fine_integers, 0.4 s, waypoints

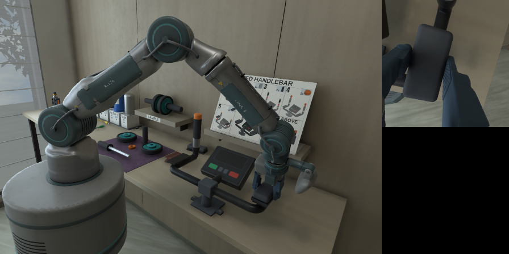R 197 -648 132, 36 -13 -92, -39 -92 -2, 56. Base. Camera -511 -549 579, 91 26 -32, 29 -96 4
19746,-64803,13237,29633,-6106,5940,5569,0,0,0

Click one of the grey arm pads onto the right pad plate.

19726,-64552,10398,29280,-5923,5849,4513,-7,4,1
